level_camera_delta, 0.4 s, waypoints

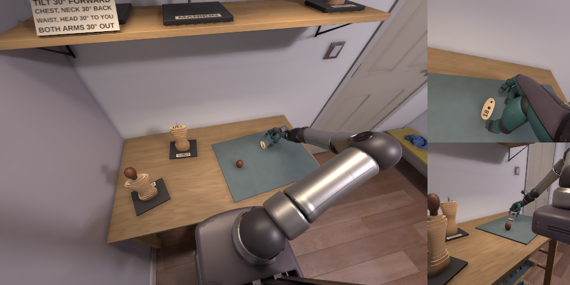R 327 744 602, -45 89 -1, -2 0 100, 45, tips 15 6 125, 16 88 126, 6 44 74, -10 41 66, -21 39 60. Base. Camera 805, 0 79 62, 100 0 0

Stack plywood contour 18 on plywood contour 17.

R483532500500501500497t500504500i500496500m500500500r500500500l500500500 B500500500
